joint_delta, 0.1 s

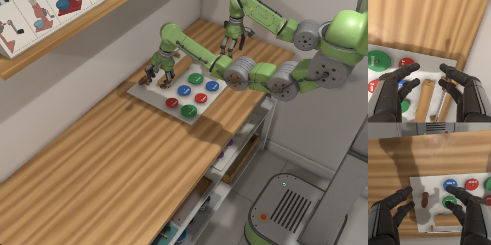R joints -13 6 71 38 117 151 41, 562 -82 184, -1 -1 -100, 1 100 -1, 68, tips 18 -42 147, 18 41 147, -18 41 147, -18 -41 147. L joints 1 42 20 44 137 113 -26, 732 243 149, 22 10 -97, 94 23 24, 39, tips 18 27 146, 18 -28 146, -18 -28 146, -18 28 146. Torso joints 785. Base. Camera -32 1122 1171, 39 -54 -74, -81 -59 1

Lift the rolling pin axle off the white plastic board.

R499494506502498502499501t500500500i500500500m500500500r500500500 L500493505506498504497501t500500500i500500500m500500500r500500500 B505504493
